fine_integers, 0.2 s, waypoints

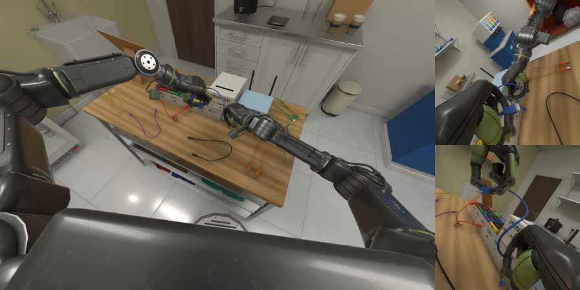R 548 29 119, 33 41 -85, 76 42 50, 0, tips 18 36 106, 20 49 107, 7 45 63, -10 43 56, -22 42 51. L 521 124 211, 14 -19 -97, -21 95 -22, 3, tips 17 -33 107, 18 -58 108, 7 -46 63, -11 -43 56, -22 -42 51. Base. Head 7 57. Camera 94 9 603, 54 7 -84, 12 -99 0
54828,2869,11883,14174,25655,8194,0,1808,3645,10591,1974,4863,10743,691,4537,6274,-989,4282,5605,-2190,4200,5103,52056,12356,21136,-3438,29886,-3175,331,1718,-3327,10651,1831,-5764,10832,664,-4553,6254,-1053,-4306,5574,-2201,-4199,5100,0,0,0,1217,9914

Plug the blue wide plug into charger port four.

54822,2865,11895,14173,25653,8198,23,1902,4652,10086,2164,3858,10038,688,4496,6271,-997,4292,5574,-2132,4120,5165,52047,12361,21133,-3438,29886,-3172,0,2077,-5529,9342,2312,-3687,9345,666,-4555,6246,-1076,-4341,5547,-2149,-4148,5162,-3,-6,-2,1217,9911
